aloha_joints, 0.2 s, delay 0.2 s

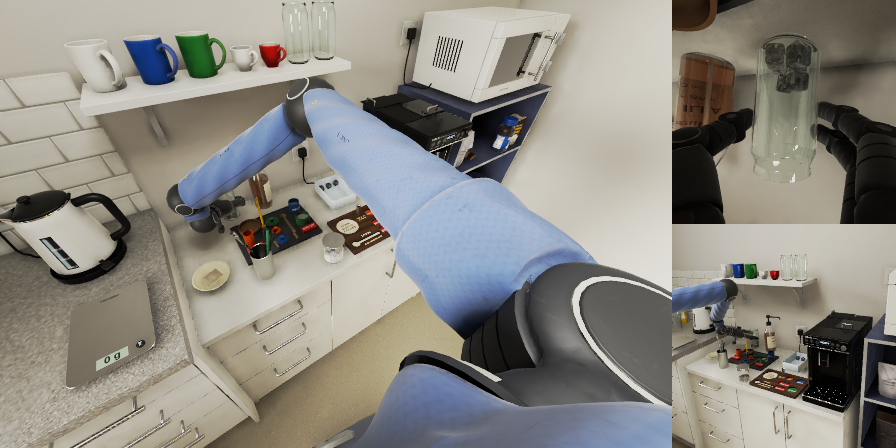R joints 93 14 -126 81 -64 -57 98, 1039 -153 93, 82 -39 -43, 43 90 -1, 69, tips 0 -45 176, 15 46 178, -15 45 178. Torso joints 724. Base. Head -34 44. Camera 127 -50 744, 59 -41 -69, -57 -82 0
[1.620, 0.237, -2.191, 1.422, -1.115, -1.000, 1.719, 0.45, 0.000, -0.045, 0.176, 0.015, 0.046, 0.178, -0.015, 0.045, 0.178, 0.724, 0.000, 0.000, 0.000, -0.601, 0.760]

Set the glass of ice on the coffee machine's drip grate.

[1.671, 0.260, -2.161, 1.478, -1.186, -0.984, 1.750, 0.35, 0.000, -0.023, 0.172, 0.015, 0.026, 0.175, -0.015, 0.028, 0.175, 0.723, 0.000, 0.000, 0.000, -0.600, 0.759]
